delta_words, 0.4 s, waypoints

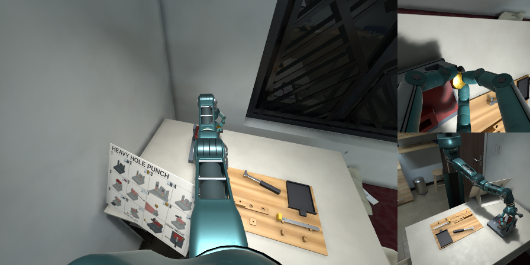R 116 588 629, 55 83 12, 59 -28 -76, 14, tips 0 -20 152, 5 3 147, -17 10 152. Base. Head 34 46. Camera 742, 0 71 70, 100 0 0

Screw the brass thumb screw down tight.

R right 1 up 2 ccw 1 open 2t500499500i501501500m499501500
